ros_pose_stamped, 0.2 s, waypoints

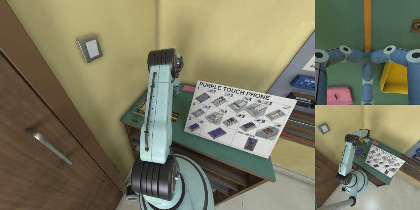R -237 -595 31, 0 1 -100, 45 -90 0, 14, tips 0 -15 132, 13 8 133, -13 8 133. Base. Head -97 43. Camera -26 128 599, -9 -73 -68, -99 13 0
pose: {position: {x: -0.2365, y: -0.5950, z: 0.0312}, orientation: {x: -0.973, y: -0.229, z: -0.003, w: 0.003}}
gripper: {position: 0.0141}
thumb: {thumb_x: 0.0000, thumb_y: -0.0148, thumb_z: 0.1325}
index: {index_x: 0.0129, index_y: 0.0076, index_z: 0.1327}
middle: {middle_x: -0.0132, middle_y: 0.0078, middle_z: 0.1327}
base: {forward: 0.0000, left: 0.0000, turn_left: 0.000}
head: {pan: -1.698, tilt: 0.749}

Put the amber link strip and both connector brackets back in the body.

pose: {position: {x: -0.2372, y: -0.5942, z: 0.0307}, orientation: {x: -0.973, y: -0.230, z: -0.001, w: 0.002}}
gripper: {position: 0.0136}
thumb: {thumb_x: 0.0000, thumb_y: -0.0148, thumb_z: 0.1324}
index: {index_x: 0.0132, index_y: 0.0079, index_z: 0.1328}
middle: {middle_x: -0.0133, middle_y: 0.0080, middle_z: 0.1326}
base: {forward: 0.0000, left: 0.0002, turn_left: 0.000}
head: {pan: -1.694, tilt: 0.748}
